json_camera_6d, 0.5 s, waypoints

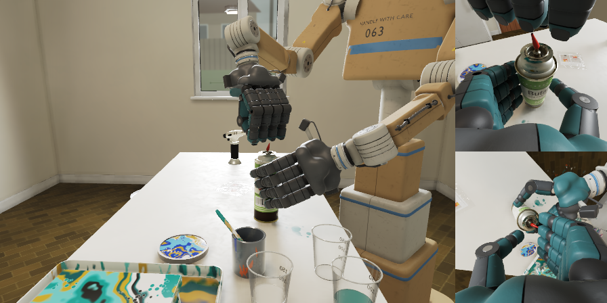R 83 -47 801, 17 98 -5, 46 -12 -88, 29, tips 0 -29 180, 43 26 184, 14 26 184, -14 26 184, -43 26 184. L 113 83 809, -77 37 51, 48 -20 86, 59, tips 0 52 180, 43 -32 183, 14 -33 183, -14 -32 183, -43 -32 183. Camera 365, -1 -98 -22
{"right": {"position": [0.083, -0.047, 0.801], "rotation": [0.871, -0.123, 0.475, 0.462, -0.124, -0.878], "gripper": 0.029, "thumb": [0.000, -0.029, 0.180], "index": [0.043, 0.026, 0.184], "middle": [0.014, 0.026, 0.184], "ring": [-0.014, 0.026, 0.184], "little": [-0.043, 0.026, 0.184]}, "left": {"position": [0.113, 0.083, 0.809], "rotation": [-0.418, -0.908, 0.023, 0.476, -0.197, 0.857], "gripper": 0.059, "thumb": [0.000, 0.052, 0.180], "index": [0.043, -0.032, 0.183], "middle": [0.014, -0.033, 0.183], "ring": [-0.014, -0.032, 0.183], "little": [-0.043, -0.032, 0.183]}}

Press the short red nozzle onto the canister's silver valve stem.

{"right": {"position": [0.081, -0.044, 0.799], "rotation": [0.875, -0.117, 0.469, 0.455, -0.127, -0.881], "gripper": 0.030, "thumb": [0.000, -0.029, 0.180], "index": [0.043, 0.026, 0.184], "middle": [0.014, 0.027, 0.183], "ring": [-0.014, 0.026, 0.184], "little": [-0.043, 0.026, 0.184]}, "left": {"position": [0.113, 0.083, 0.809], "rotation": [-0.415, -0.909, 0.027, 0.477, -0.193, 0.857], "gripper": 0.044, "thumb": [0.000, 0.036, 0.178], "index": [0.043, -0.025, 0.181], "middle": [0.014, -0.025, 0.181], "ring": [-0.014, -0.025, 0.181], "little": [-0.043, -0.025, 0.181]}}
